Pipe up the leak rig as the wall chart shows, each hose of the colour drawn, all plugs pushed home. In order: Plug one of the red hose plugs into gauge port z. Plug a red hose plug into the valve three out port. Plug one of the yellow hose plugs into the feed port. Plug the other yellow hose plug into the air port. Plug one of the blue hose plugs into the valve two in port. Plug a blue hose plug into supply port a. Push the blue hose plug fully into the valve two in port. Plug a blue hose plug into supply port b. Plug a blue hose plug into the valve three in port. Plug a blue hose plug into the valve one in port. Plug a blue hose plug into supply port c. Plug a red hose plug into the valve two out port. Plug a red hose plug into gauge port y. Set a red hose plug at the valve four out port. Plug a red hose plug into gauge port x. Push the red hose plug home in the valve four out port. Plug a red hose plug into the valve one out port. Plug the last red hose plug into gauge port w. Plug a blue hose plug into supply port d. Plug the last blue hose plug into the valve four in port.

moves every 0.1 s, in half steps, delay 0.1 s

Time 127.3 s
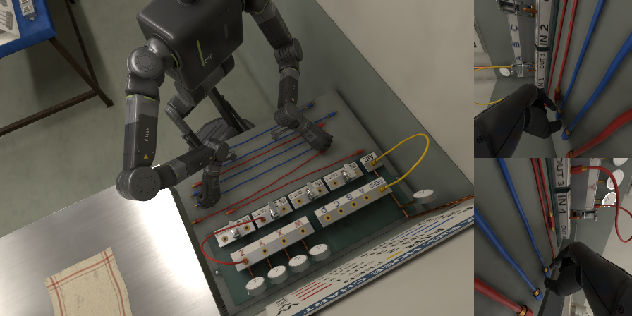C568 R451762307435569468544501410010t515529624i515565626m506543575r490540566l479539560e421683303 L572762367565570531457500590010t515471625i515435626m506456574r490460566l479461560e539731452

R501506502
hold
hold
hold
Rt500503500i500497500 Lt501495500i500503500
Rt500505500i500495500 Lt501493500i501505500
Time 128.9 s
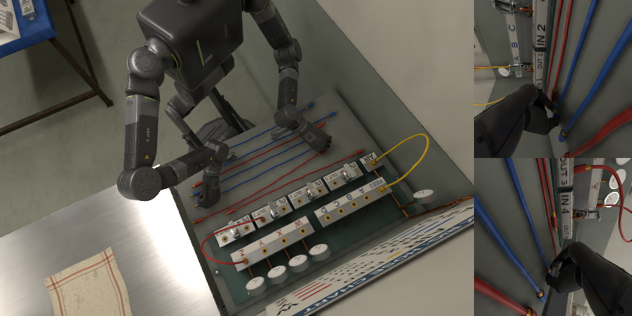C568 R451764307436570468545500410000t515536624i516558625m507543572r490540563l479539557e422684303 L572764367565569531457500590000t515463624i516440626m506456571r490460562l479460557e538731452

Rt502510497i502489496m500500497r500500497l500500498 Lm500500497r500500497l500500498
Rm500500497r500500497l500500498
Rm500500497l500500498 Lm500500497r500499497l500499498
Rm500500497r500501497l500501498
Lm500500497l500499498
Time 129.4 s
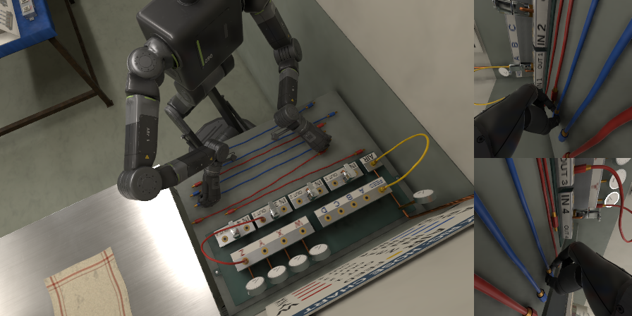C568 R451764307436570468545500410002t515534624i516558625m507544566r491540558l479540552e422684303 L572763367565569531457500590000t515463624i516440626m506456565r490459557l478459552e538731452

R501496502m500500497l500501499 L500500503
R503488503502500496500m500501498r499501499l500501499 L498490504497500505500m500499498r499499499
R503476503504500489500 L498478504496502511500
R503462503508500482500e461464494 L498462501493502517500t503478491i503523490m500499499r500499499l500499499
R501452504510500478500m500501499r500502499e449456496 L497452500490500522500t503485495i502516494r500499499e518490503
R501448504512500477500 L497446500487500525500t504488496i498513495
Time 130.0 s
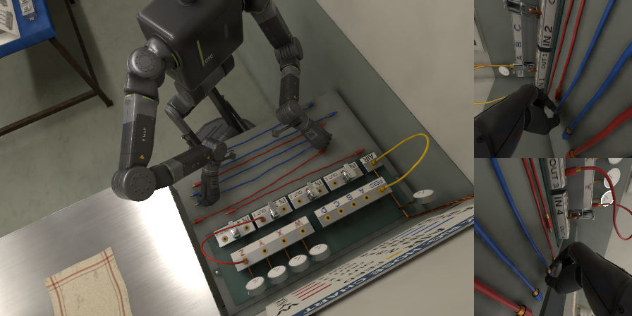C568 R452760307441575471545500410002t515534624i516558625m507545563r490541557l478541551e417681302 L572760367560574528458500591000t514462624i520440626m507455563r490458556l478458551e540731454

R503450503510500478500 L500450503488500523500t507489497i494513495r500499500
R501466502505500485500 L500468503495500515500i499513495
Li501513496
hold
Lt501486495i502512496
